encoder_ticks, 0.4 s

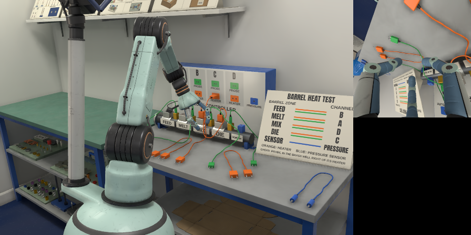R joints -27 20 100 -35 60 30, 455 119 952, 14 -41 -90, 95 30 1, 49, tips 0 -33 147, 28 16 147, -28 16 147. Torso joints 215. Base. Camera -674 -780 1443, 70 64 -30, 66 -75 -7
1738,2275,3186,1650,2733,2386,49,0,-33,147,28,16,147,-28,16,147,215,0,0,2048

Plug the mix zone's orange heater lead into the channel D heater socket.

1794,2489,2899,1945,3090,2213,49,0,-32,147,28,16,147,-28,16,147,215,0,0,2048
